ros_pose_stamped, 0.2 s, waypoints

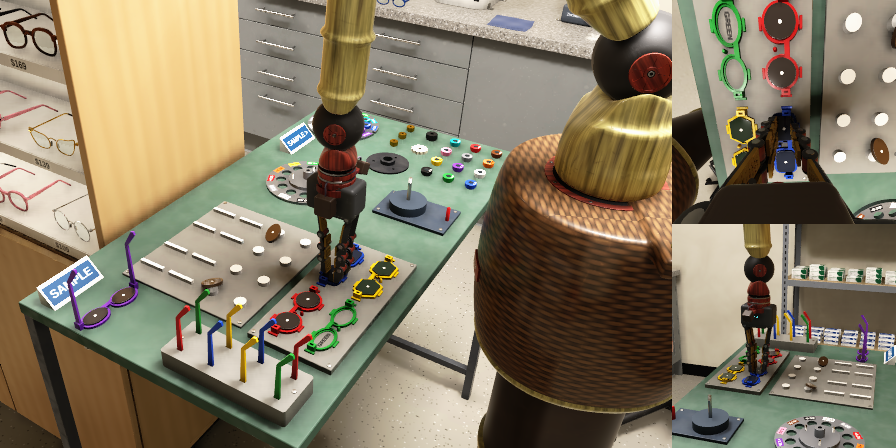R 445 -35 27, -1 0 -100, 91 -42 -1, 21. Base. Camera 378 920 754, 6 -83 -55, -100 -9 3
pose: {position: {x: 0.4453, y: -0.0351, z: 0.0270}, orientation: {x: -0.842, y: -0.540, z: 0.003, w: 0.001}}
gripper: {position: 0.0207}
base: {forward: 0.0000, left: 0.0000, turn_left: 0.000}

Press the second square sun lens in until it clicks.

pose: {position: {x: 0.4469, y: -0.0354, z: 0.0259}, orientation: {x: -0.841, y: -0.540, z: 0.001, w: -0.001}}
gripper: {position: 0.0199}
base: {forward: 0.0001, left: 0.0000, turn_left: 0.000}
